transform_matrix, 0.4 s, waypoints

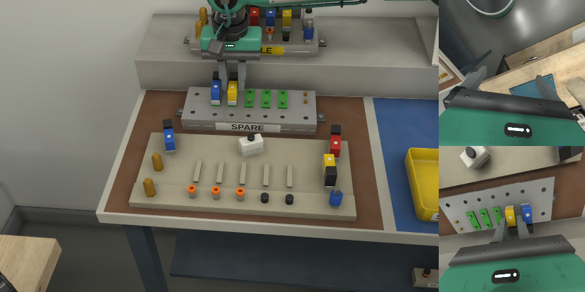R 717 -299 56, -1 0 -100, 82 58 -1, 23. L 497 316 220, 0 0 -100, 0 100 0, 110. Base. Camera 226 255 636, 49 -50 -72, -75 -66 -5
right matrix: -0.578 0.816 -0.006 0.717 0.816 0.578 -0.001 -0.299 0.003 -0.006 -1.000 0.056; gripper: 0.023
left matrix: -1.000 0.000 -0.002 0.497 0.000 1.000 -0.001 0.316 0.002 -0.001 -1.000 0.220; gripper: 0.110
base: 0.000 0.000 0.000

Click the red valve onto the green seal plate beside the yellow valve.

right matrix: -0.571 0.821 -0.006 0.716 0.821 0.571 -0.001 -0.299 0.003 -0.005 -1.000 0.084; gripper: 0.029
left matrix: -1.000 0.000 -0.001 0.497 0.000 1.000 -0.001 0.315 0.001 -0.001 -1.000 0.220
